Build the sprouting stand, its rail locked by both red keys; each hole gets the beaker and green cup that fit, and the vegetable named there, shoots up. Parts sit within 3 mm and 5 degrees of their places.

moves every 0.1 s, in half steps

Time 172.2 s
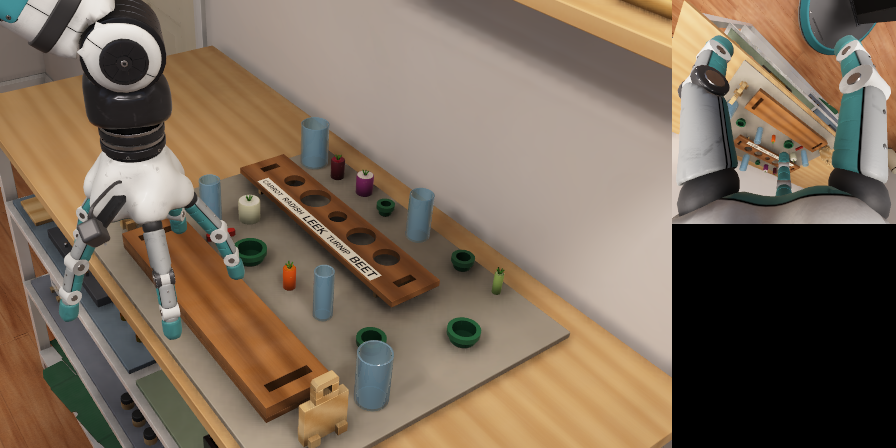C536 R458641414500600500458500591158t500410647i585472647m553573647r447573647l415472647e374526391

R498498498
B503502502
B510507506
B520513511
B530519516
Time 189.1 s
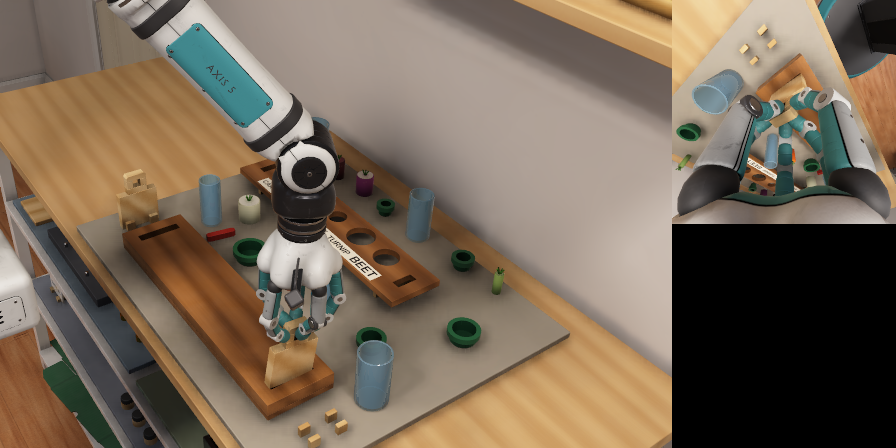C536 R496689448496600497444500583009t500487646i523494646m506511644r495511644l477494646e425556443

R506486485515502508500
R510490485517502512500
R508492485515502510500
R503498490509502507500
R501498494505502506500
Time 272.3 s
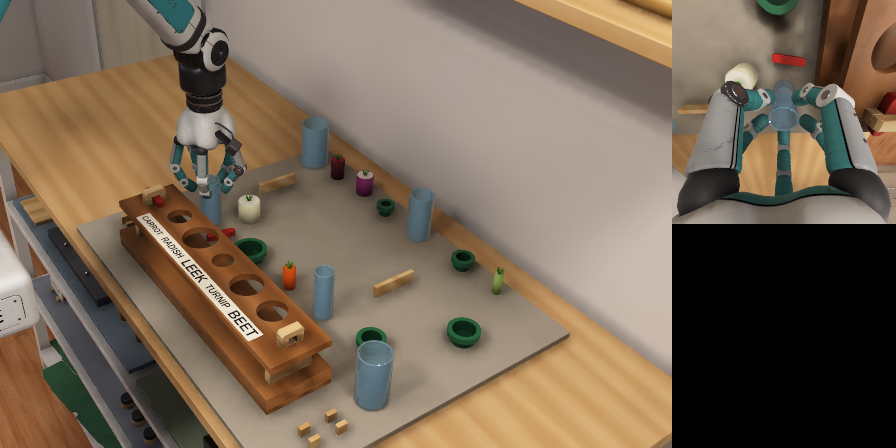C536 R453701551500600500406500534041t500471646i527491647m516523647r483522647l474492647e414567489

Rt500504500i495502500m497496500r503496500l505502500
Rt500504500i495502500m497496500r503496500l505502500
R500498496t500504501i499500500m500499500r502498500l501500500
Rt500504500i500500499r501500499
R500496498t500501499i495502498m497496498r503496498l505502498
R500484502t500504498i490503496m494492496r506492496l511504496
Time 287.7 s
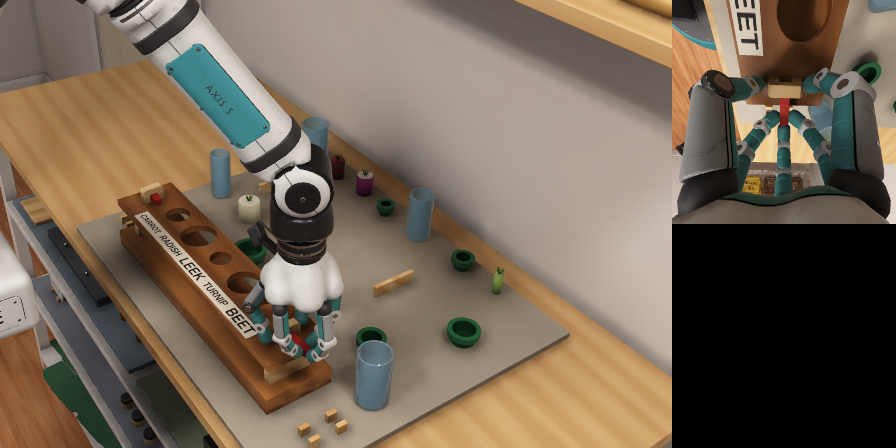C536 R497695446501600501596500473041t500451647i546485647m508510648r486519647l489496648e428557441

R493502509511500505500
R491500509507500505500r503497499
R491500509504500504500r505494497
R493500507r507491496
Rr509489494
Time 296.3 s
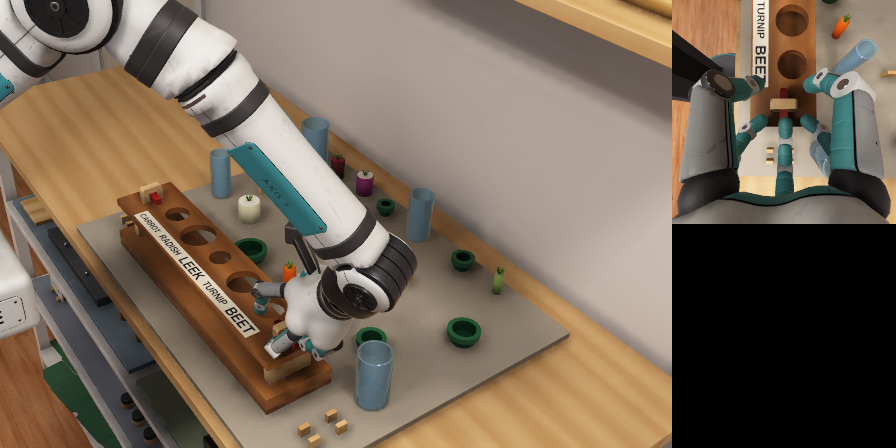C536 R495692450463579550585550484043t500451647i546485647m518525647r496509641l471491647e445571429

R496496504
hold
hold
hold
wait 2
R498486500
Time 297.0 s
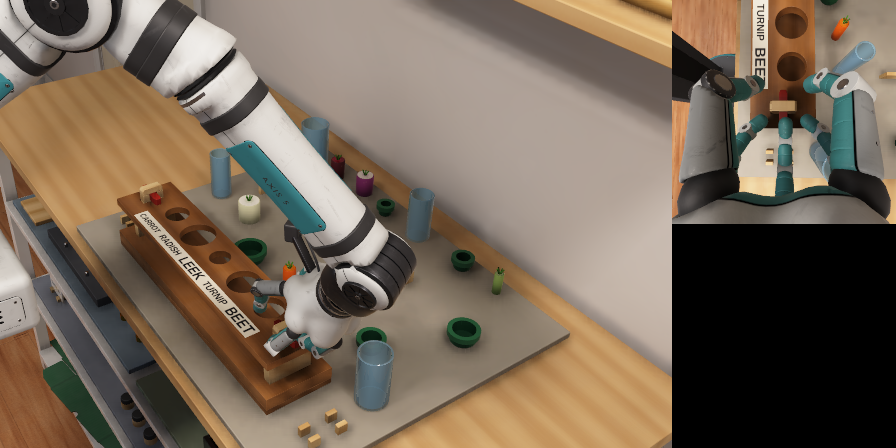C536 R495691450463579550585550484043t500451647i546485647m518525647r496508641l471491647e445571429

R498476500
R496472498
R496476498
R498486500
hold
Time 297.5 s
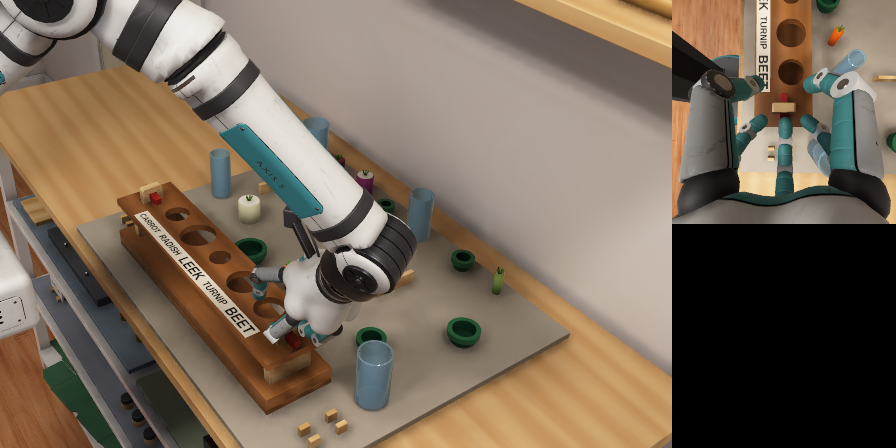C536 R494686450463579550585550484043t500451647i546485647m518525647r496508641l471491647e442568430

R498498500
hold
Rr499500502
Rr493506505
Rr492507505
Rr493507504
hold
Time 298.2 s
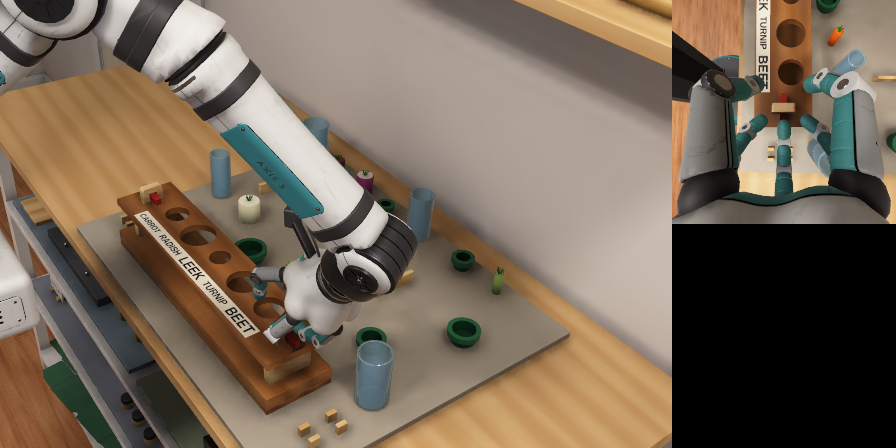C536 R494686450463579550585550484048t500451647i546485647m518525647r490514646l471491647e442568430

hold
hold
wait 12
R500496500496500496500
R502494502489500491500
R502498504474500483500
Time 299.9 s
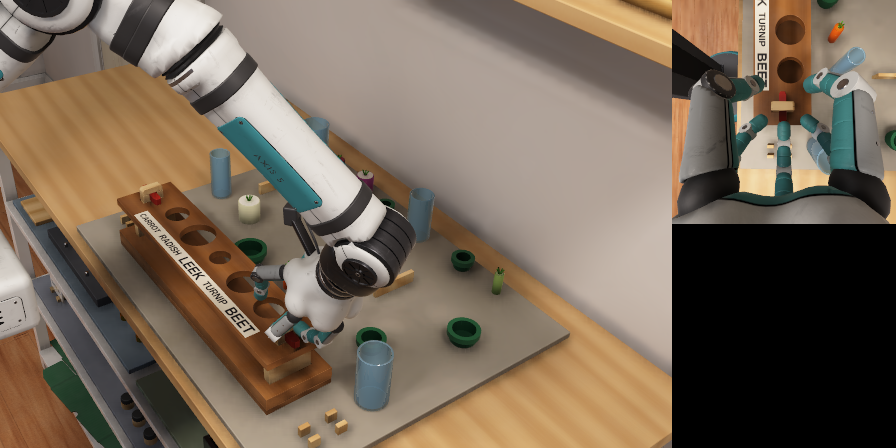C536 R495686450466581547586547482050t500451647i546485647m518525647r488516647l471491647e441567431

R503504506461500474500
R503508508454498467500
R503512508452498465500
R503518506461500470500
R504524504474500481500
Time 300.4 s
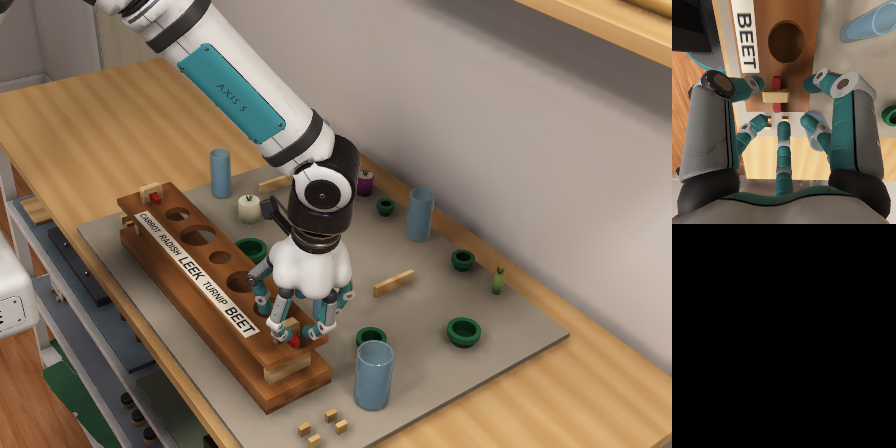C536 R497690451491599511595511471050t500451647i546485647m518525647r488516647l471491647e429557441

R504524500487500489500
R500520500
R498510498
hold
hold
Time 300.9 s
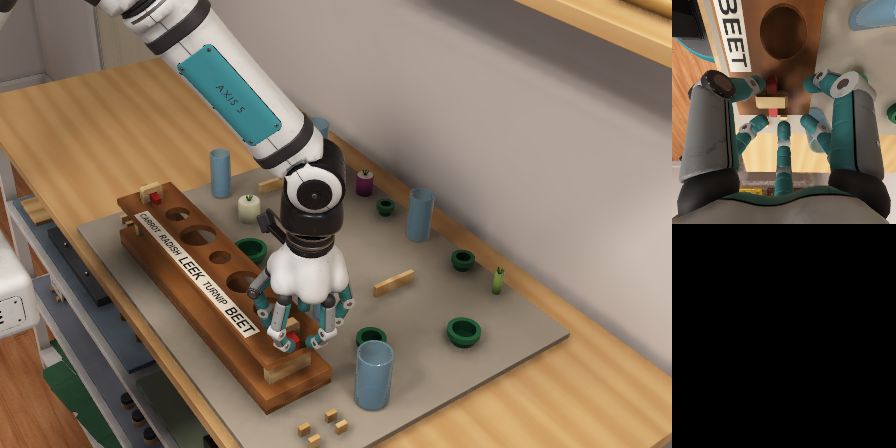C536 R498694451496600505595505470050t500451647i546485647m518525647r488516647l471491647e430558442

hold
R501500494
R505500489
R507498487
R507498487
R503498492t500500499
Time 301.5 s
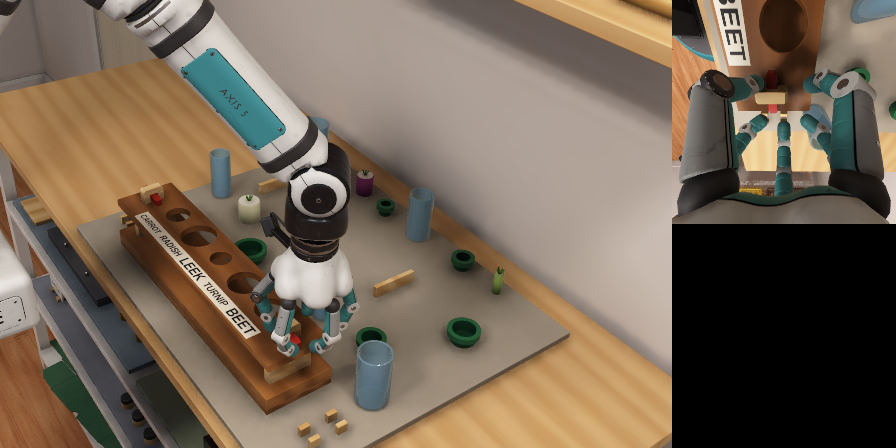C536 R499694449496600505595505470051t500450647i546485647m518525647r488516647l471491647e431559442

Rt500501498
Rt500502498
Rt500503498
Rt500504499
Rt500505501
R500496500t500507502i495502500m507511500r491513501l488496500
R496486502t500505502i497501500m508512500r485520500l486495500
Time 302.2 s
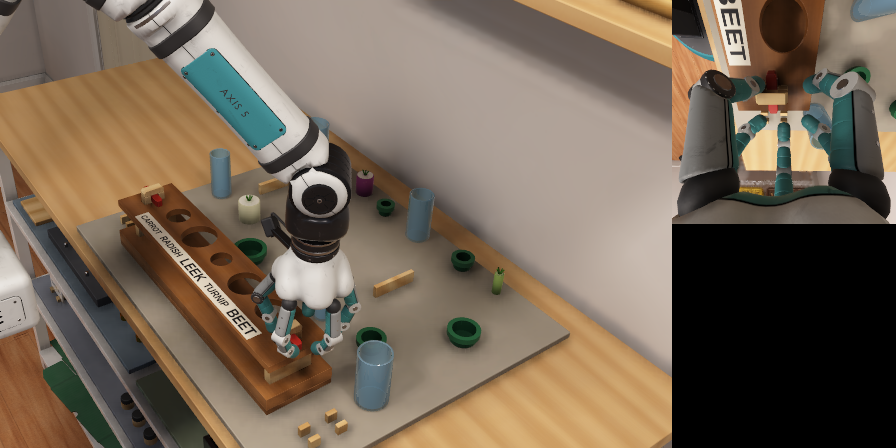C536 R499694449496600505595505470056t500453647i544486647m520528647r485521647l467489647e431559442

R496474504t500505501
R510458501t500504499
R532450497498502498500t500502499m502502500
R565476491496504496500t500499499
R591510488494506497500
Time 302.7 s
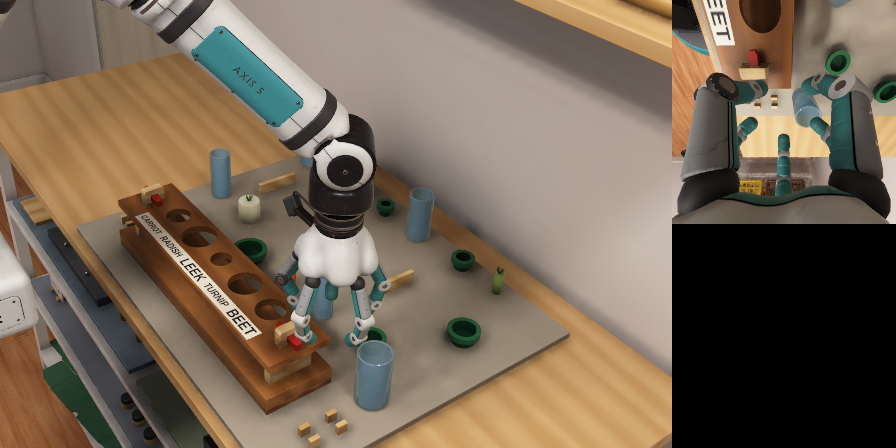C536 R510686448498600503595503468073t500456647i543486647m526536647r473536647l457486647e430558442

R589530486494506497500t500498500
R567532491496504496500
R534528494
R510522497
R500512500
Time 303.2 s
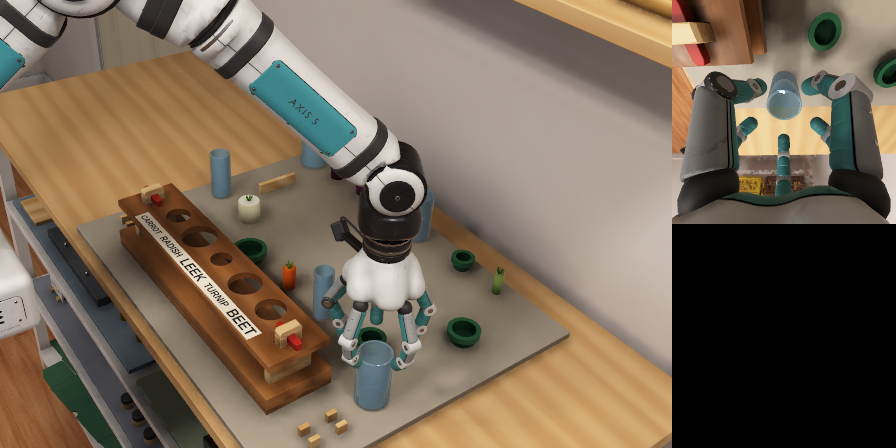C536 R523694447499600500594501466074t500455647i543486647m526536647r473536647l457486647e443568442

R498502500500500498500
hold
hold
R498508500t500502500i498500500m499498500r502498500l502501500
R498518500t500505500i495501500m497496500r503496500l505502500
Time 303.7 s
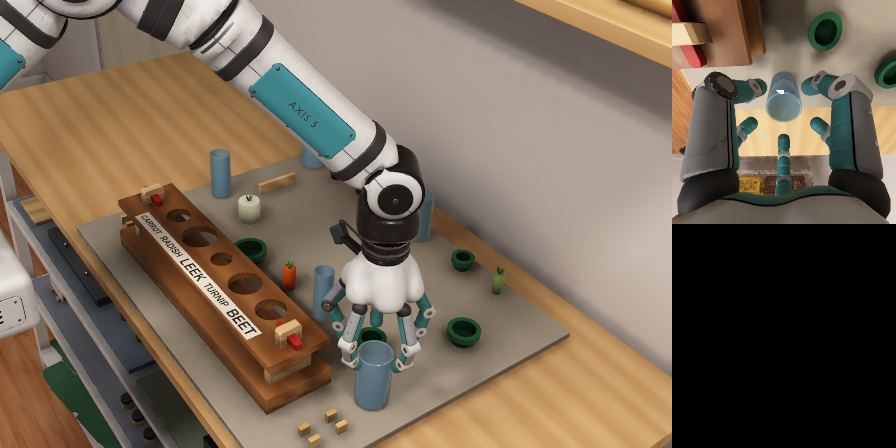C536 R522696447500600500594500466072t500456647i543486647m526536647r474535647l458486647e443568442

R498522500
R498520500t500505500i495502500m497496500r503496500l506502500
R498518500t500505500i495502500m497496500r503496500l506502500
R498514498t500505500i495502500m497496500r503496500l506502500
Rt500505500i495502500m497496500r503496500l506502500
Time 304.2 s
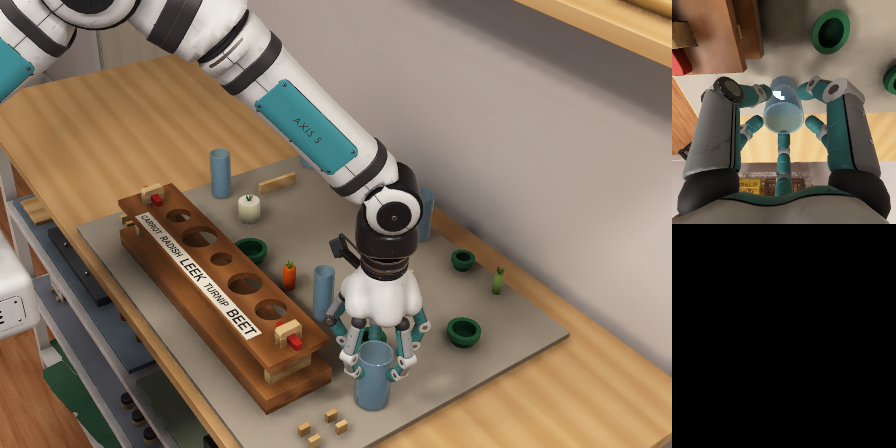C536 R523701447500600500594500466057t500464647i535488647m522530647r478530647l466489647e446571442

R498500498t500505500i495502500m497496500r503496500l506502500
Rt500505500i495502500m497496500r503496500l506502500
Rt500505500i495502500m497496500r503496500l506502500
Rt500505500i495501500m497496500r503496500l506502500
Rt500501500i499500500m500499500r503496500l501500499
R500496500t500503499i495501498m496495498r503496498l506502497
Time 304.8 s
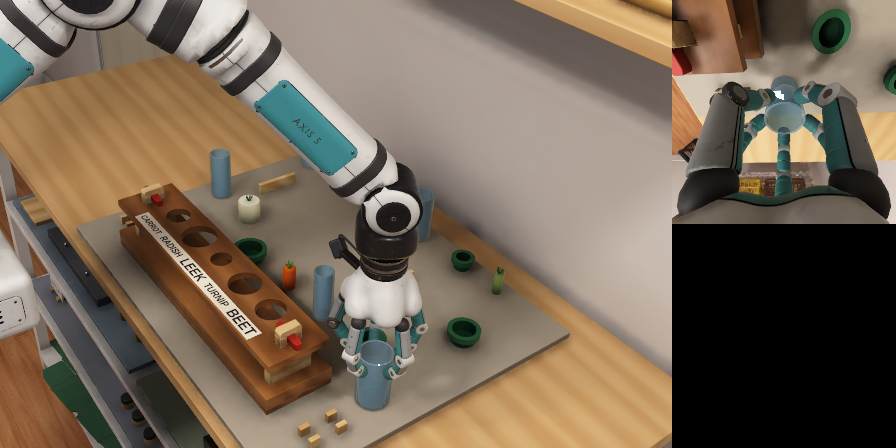C536 R522701447500600500594500466047t500470647i530490647m519526648r481525647l471491648e446571442

R500482500t500506497i491503496m493491496r506492496l511503495
R498462500t500510496i486505494m491488494r508490494l515505494
R496428500
R492400503l513504494
R472392517
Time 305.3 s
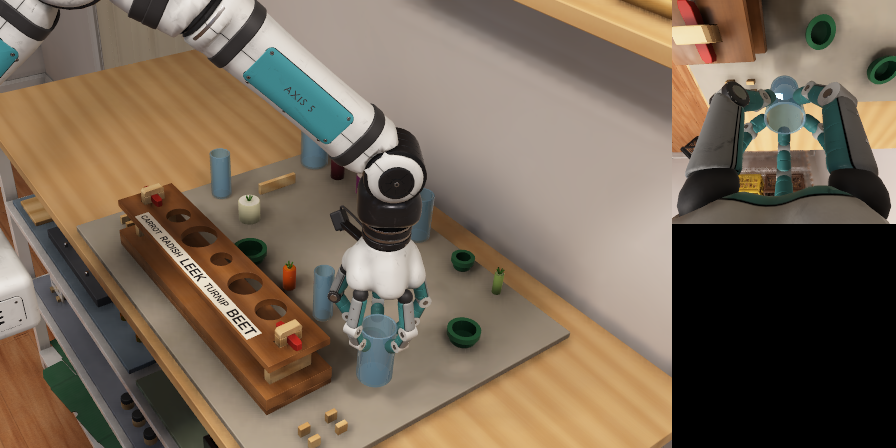C536 R522686447500600500594500466045t500470647i530490647m519525647r483524646l473491647e439565442

R448404536
R422434557
R403466571
R397482575
R397484575
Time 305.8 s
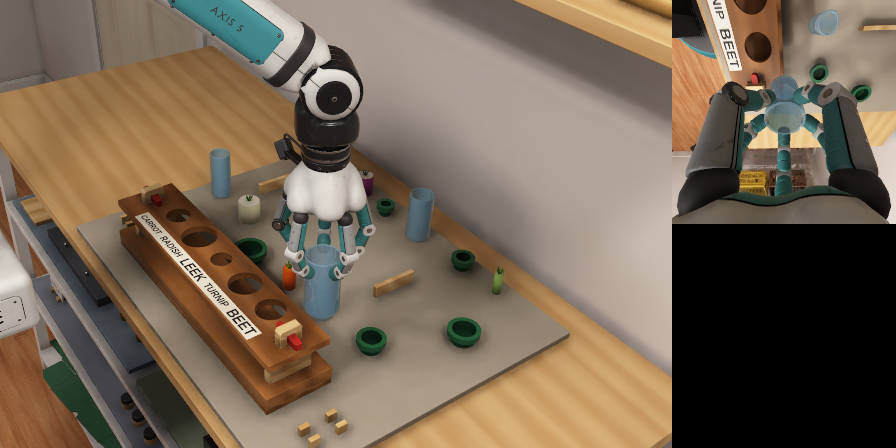C536 R501671463501600500594499466045t500470647i530490647m519525647r483524646l473491647e417552446

R395486576
R399490571
R416510559
R438530543
R466536524500500502500
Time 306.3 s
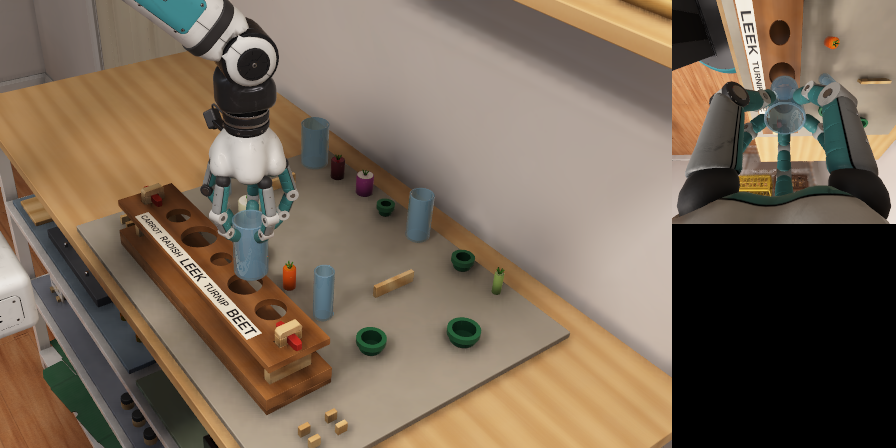C536 R477672480501600499594499466045t500470647i530490647m519525647r483524646l473491647e403547448

R489530507
R498516500
Ri488505495r506490495l513503495
hold
hold
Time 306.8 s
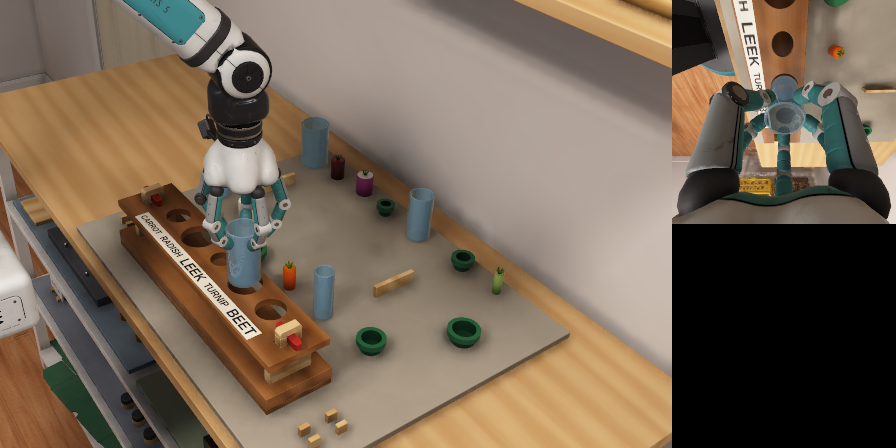C536 R475676481500600499594500466045t500470647i530490647m518525647r482524646l473491647e405548449

hold
hold
R502500496
hold
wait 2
R498500498
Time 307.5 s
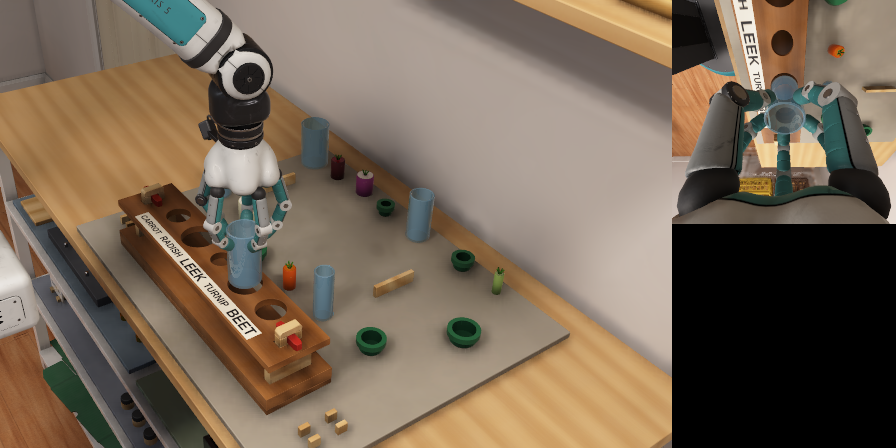C536 R475677481500600499594500466045t500470647i530490647m518525647r482524646l473491647e405548449

R498504496502498498500t500509496m493488494
R497508494
R500508496
R500508498
R500508498
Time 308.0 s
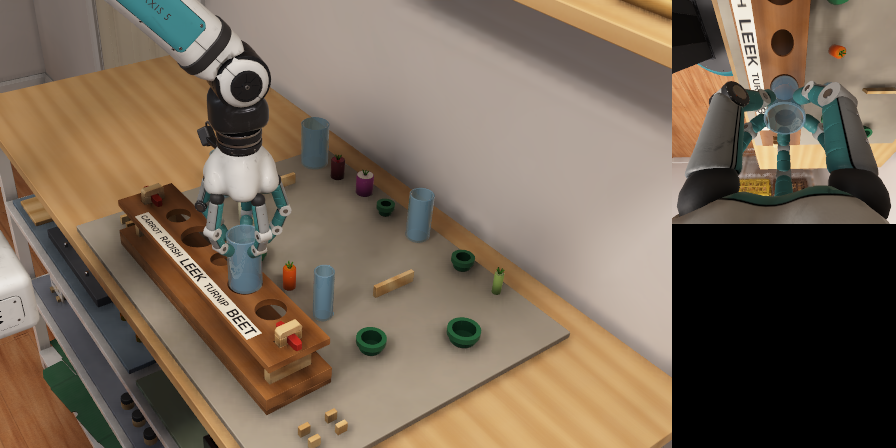C536 R475679481501600500594499467044t500470646i530490647m519525647r482524646l473491647e406548450

R498506498
R498506498
R500504498
Ri487504495r507491496l512505495
hold
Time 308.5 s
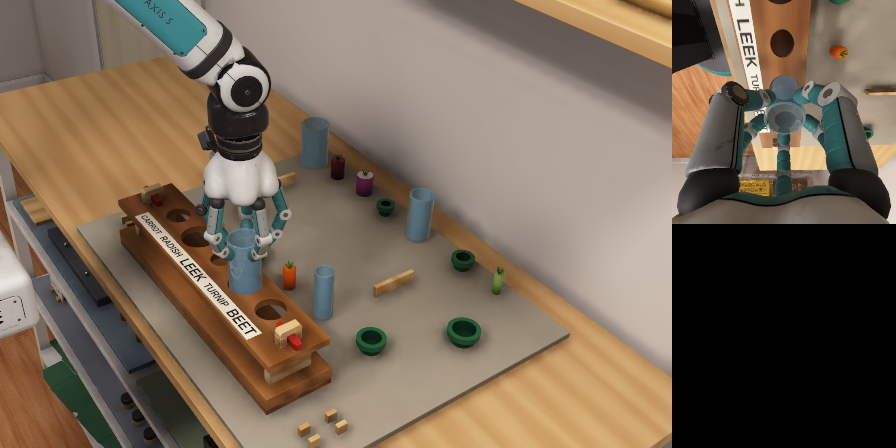C536 R475680481501600500594499467045t500470646i530490647m519525647r482524646l473491647e407548450

hold
R498508496
R498520498
R500534498
R500542498
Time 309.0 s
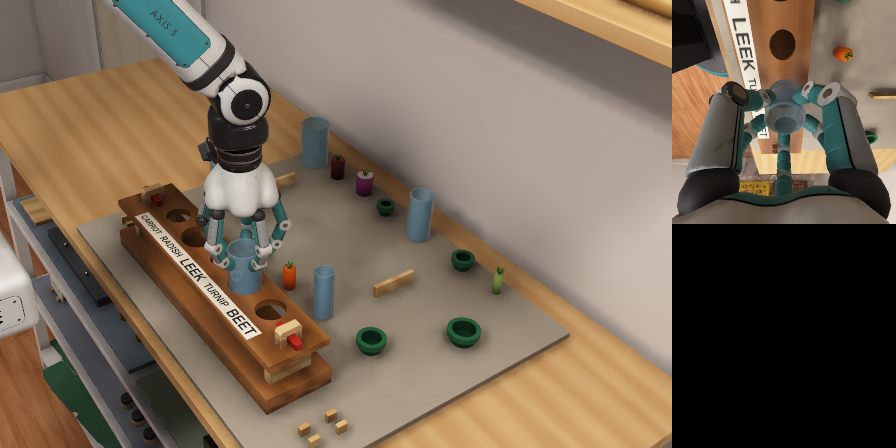C536 R475686481501600500594499467045t500470646i529490647m519525647r482524647l472491647e410550451

R500540498
R500532498i488505495l513503495
R500520498
R498512498
hold
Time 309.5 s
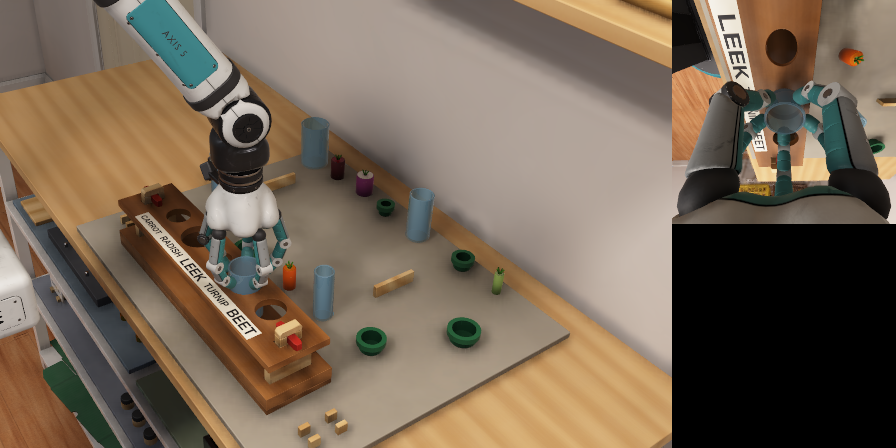C536 R475693481501600500594499467045t500470646i530490647m519525647r482524647l473491647e416552454

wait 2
R500500498t500504499i494503498m496494498r503495498l506502498
Rt500499500i499500500m500499500r500499500l501500500
Ri501500500m500501500r500501500l499500500
R498500498m500501500r500501500
Rt500499500i501500500m501501500r500501500l499500500
Rr499501500
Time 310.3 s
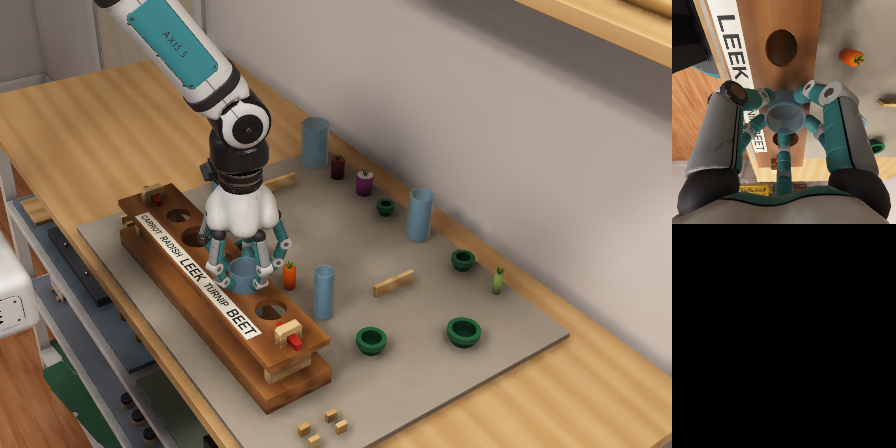C536 R475694481501600500594499467049t500468647i531490647m520527647r481526647l471491647e416552454

Rt500495500i505498500m503503500r497504500l495498500
Rt500494499i506498499m503504499r496505499l493497499
Rt500495500i505498500
Ri502499500m501502500r498502500
R500496498t500498500m500501500r499501500
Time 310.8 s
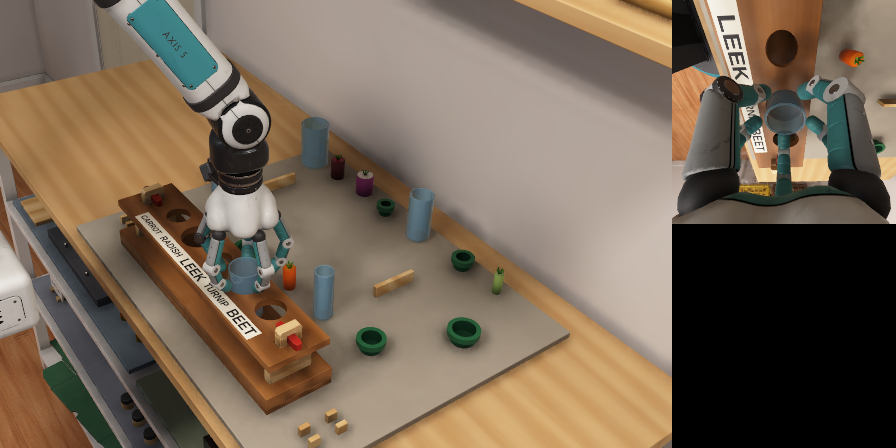C536 R475694481501600500594499467060t500462647i537488647m523531647r478531646l464488646e416552454

R500484498t500495500i503499500m502503500r498503500l496499500
R500470500m502503500r498503500l496499500
R516456514i503499500r498503500
R536454532502500498500t500499500
R560470554
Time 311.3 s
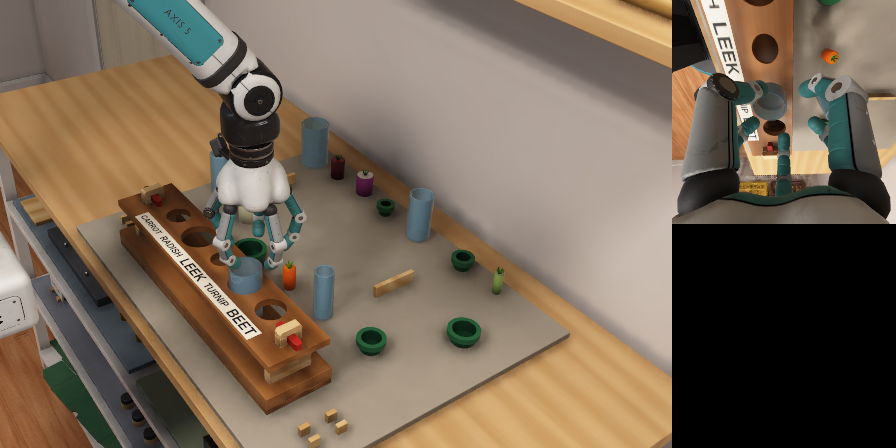C536 R481684486502600501594499467068t500458647i539487647m525534647r475534646l460487646e413551453

R580492570502502496500
R591504577504500496500
R591504579504500496500
R589504577503500494500
R589504577505500493500
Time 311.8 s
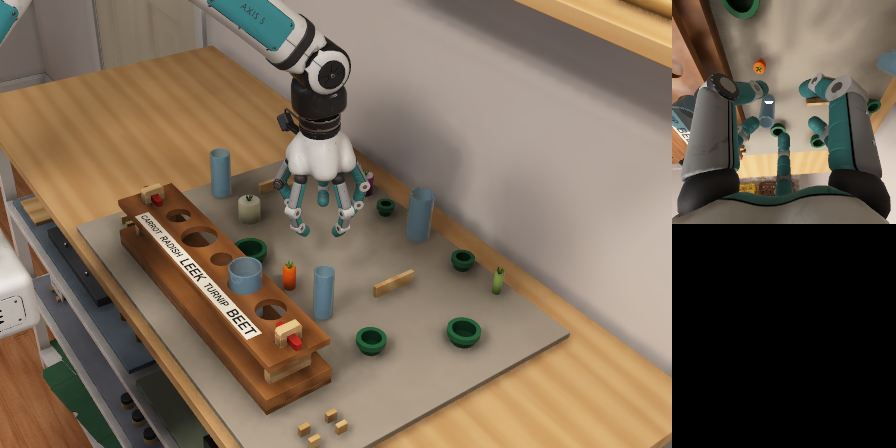C536 R505685509505600503594496466068t500458647i540487647m525534647r475534646l460487646e428562465

R589502577505500493500
R589502579505500491500
R589502579505500491500
R589504577505500493500
R582504570
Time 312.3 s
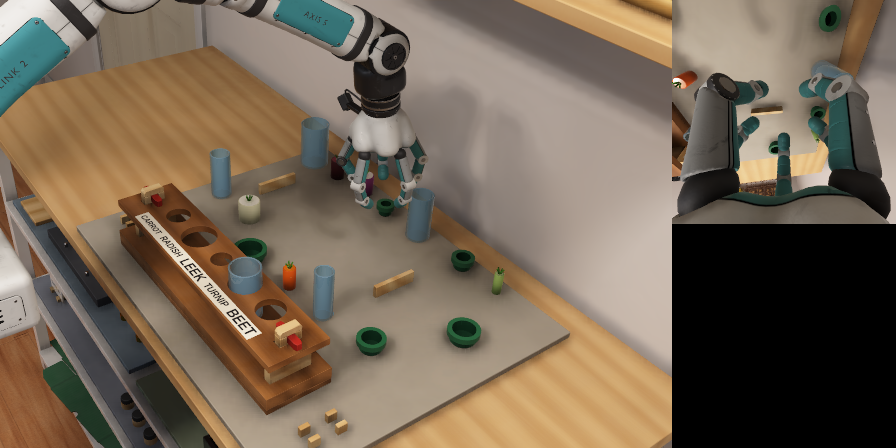C536 R530687531510599506594492466068t500458646i540487647m525534647r475534646l460487646e443580476

R573502565504500496500
R566504557503500494500
R557510548
R546516537504500496500
R526520521
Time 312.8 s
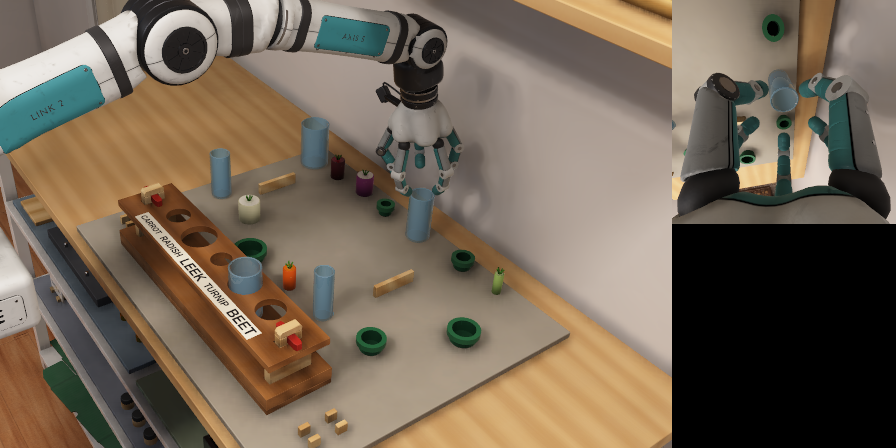C536 R546690545513599508593490465068t500458646i540487647m525534647r475534646l460487646e453606485

R511518507
R502510500
hold
hold
Ri499500500
R498510496t500504500i496501500m498497500r502497500l503501500
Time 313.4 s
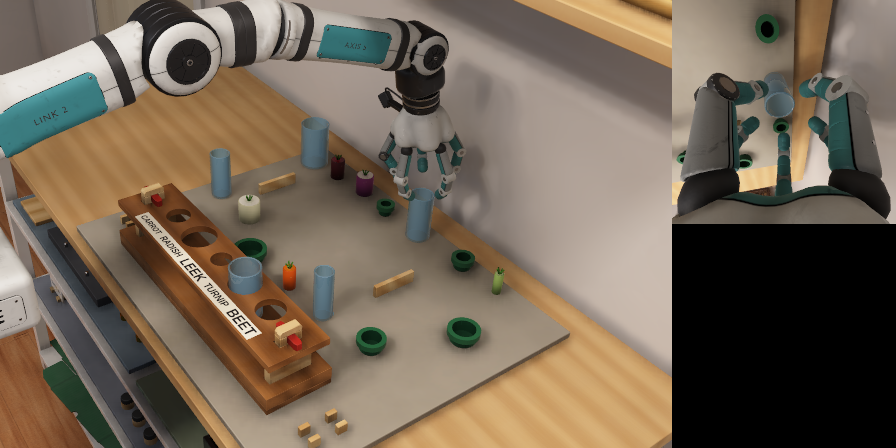C536 R546693546514599508593490465068t500458646i540487647m525534647r475534646l460487646e454610486

R498520496t500505500i495502500m497496500r503496500l504502500
R500526496500500502500i495502500m497496500l504502500
R500526496t500505500i495502500m497496500r503496500l504502500
R498522496t500505500i495502500m497496500r503496500l504501500
R498514496t500505500i495502500m497496500r503496500l504501500
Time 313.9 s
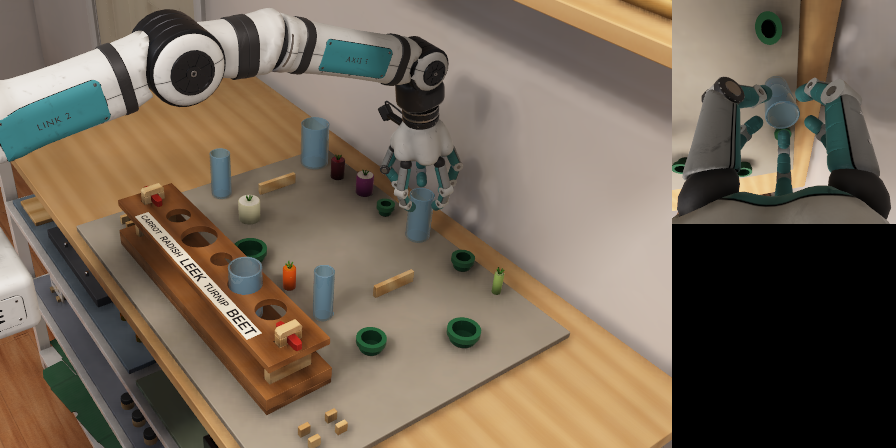C536 R546699546513599508593491465055t500465646i533489647m521529647r479529646l465489646e455614486

R498508496t500505500i495502500m497496500r503496500l504501500
Rt500505500i495502500m497496500r503496500l504501500
Rt500505500i495502500m497496500r503496500l504501500
R500498498t500505500i495502500m497496500r503496500l504501500
Rt500505500i495501500m497496500r503496500l504501500
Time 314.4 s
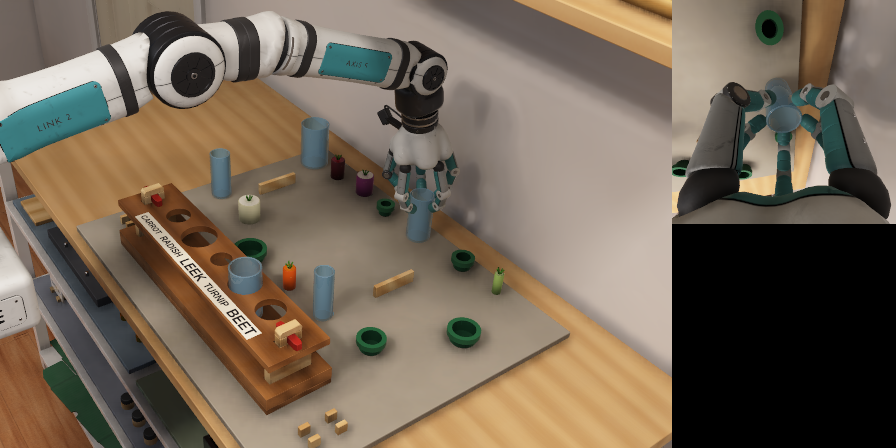C536 R546701545513599508593491465042t500472647i527492647m517524647r482524647l471490646e455615486

Rt500499500i499500500m500499500r500500499l504501500
R498496496t500502499i497501499m499498499r501498499l501500500
R495482492t500505498i493502497m496494497r504494497l505502498
R491468487t500509497i488504495m493490495r507490496l509503496
R477462470t500511496i486505493m491488494r509489494l512504494
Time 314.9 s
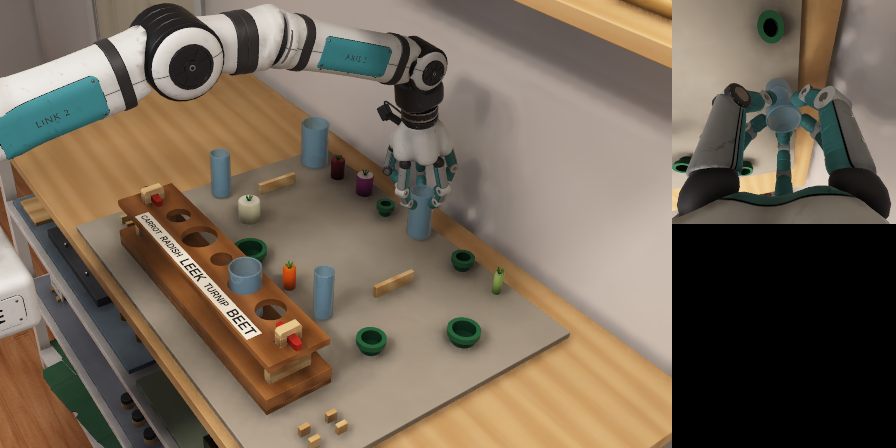C536 R546698544513599508593491465040t500473647i525492647m516522647r483523647l472491647e454610485

R463466454
R458466446i487504494
R449466435t500509496m493489494
R439462422
R432458411
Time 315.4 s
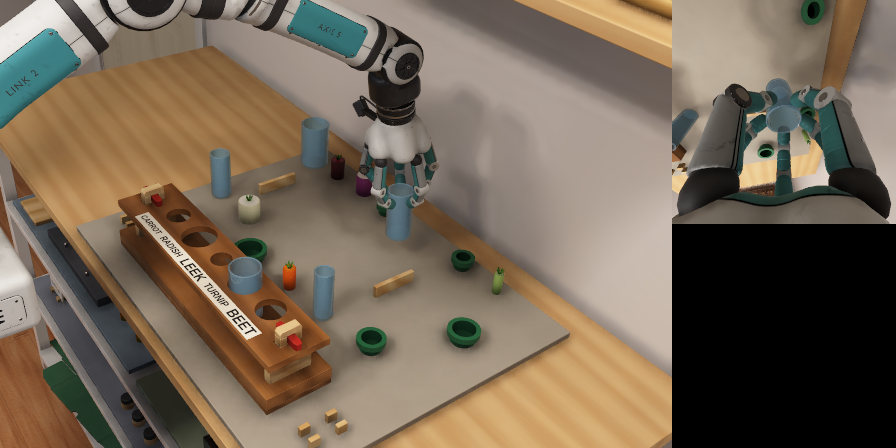C536 R533688529513599509593490466039t500473647i525492647m516522646r483523646l473491646e445583476

R425458405
R423458402
R423456400
R421456402
R421456402
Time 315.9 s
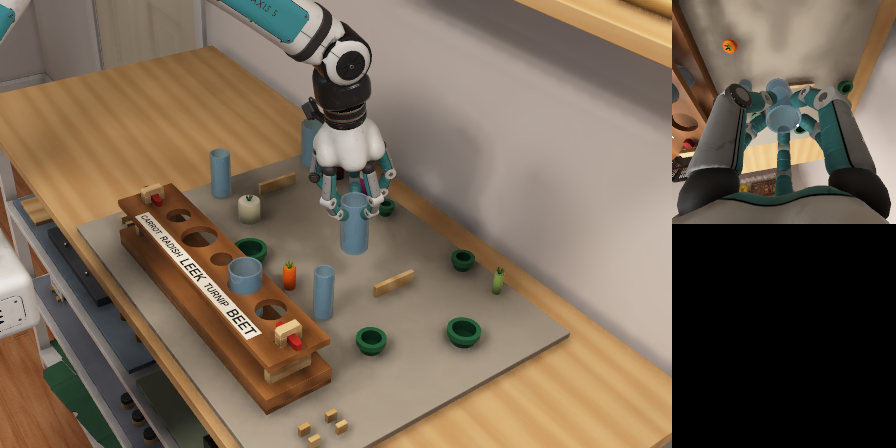C536 R513677502514599509593490465039t500473647i525492647m516522646r483523646l473491646e427559460

R423456402
R423456402
R423460402
R423466400
R435494414
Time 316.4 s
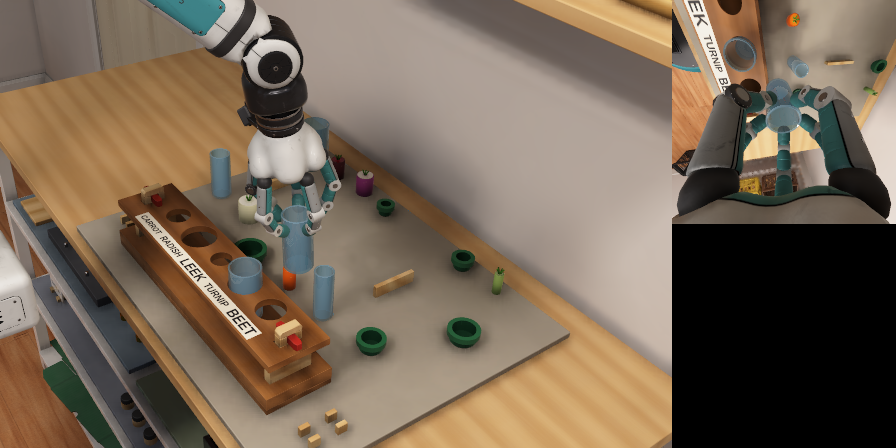C536 R492666475514599509593490465039t500473647i525492647m516522646r483523646l473491646e403547445

R455536440
R476556468
R491548489
R498528496
hold
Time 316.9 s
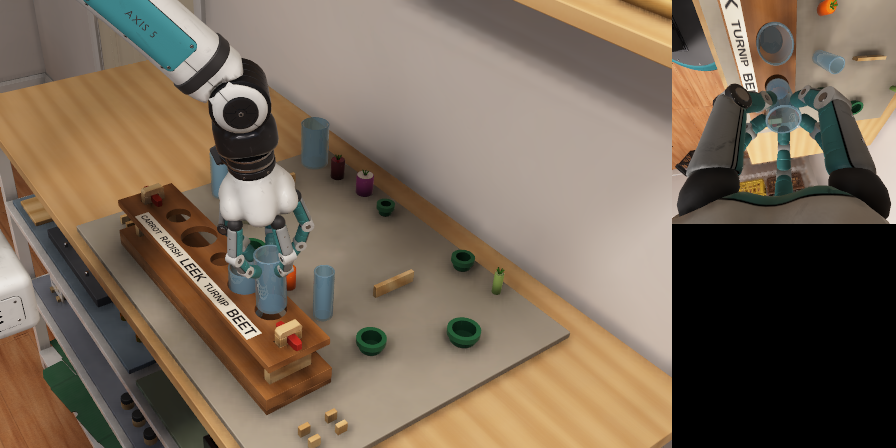C536 R486676467513599509593491466039t500473647i525492647m516522646r483523646l473491646e403547444

hold
hold
R500500500498500502500
R500506502
R500510502498500504500t500510495m493490495r508490495l512502495
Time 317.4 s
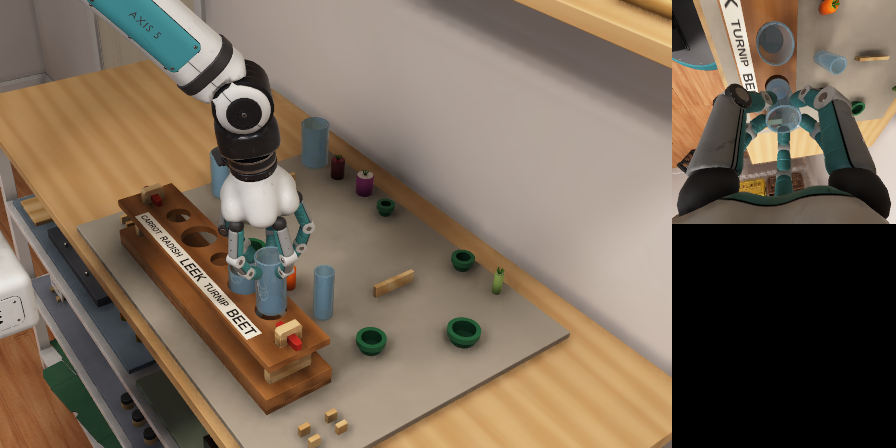C536 R486677467512599508593491466039t500473647i525492647m516522646r483523646l473491646e404547444

R500508500
R500508498
R498508498
R498508498
R498508498
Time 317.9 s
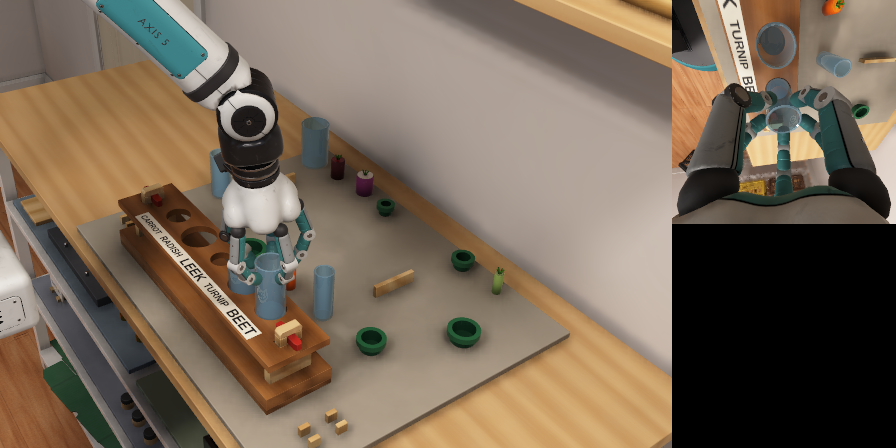C536 R486680467510599507594493466039t500473646i525492647m516522646r483523646l473491646e407548445

R498506498
hold
hold
R500508498
R500520498
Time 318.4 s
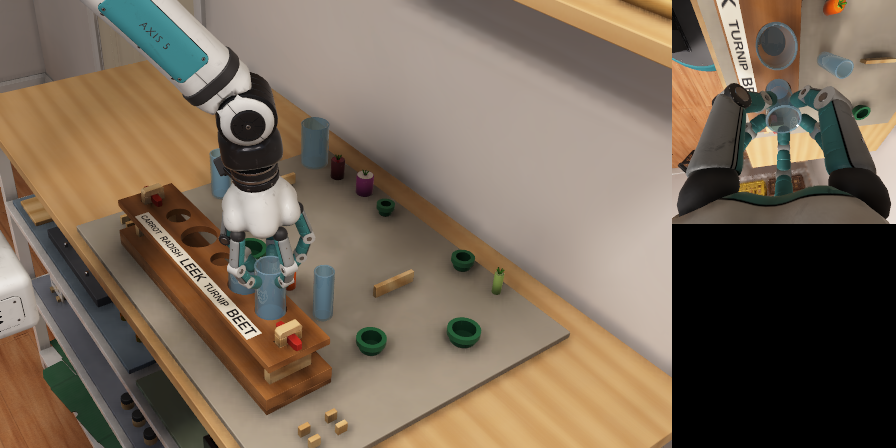C536 R486681467510599507594493466039t500473646i525492647m516522646r483523646l473491646e408548445

R500532498
R500542498
R500540498
R498532500
R498520500
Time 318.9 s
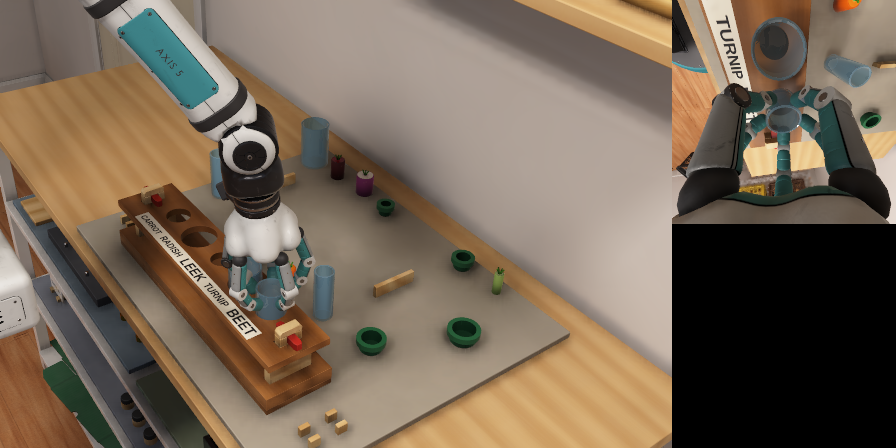C536 R486692467510599507594493466039t500473646i525492647m516522646r483523646l473491646e416551447

R498512498
hold
hold
R500500498t500507497i490503495m495492496r506492496l509503496
R502500500t500503499i497501499m498497499r502497499l503501499
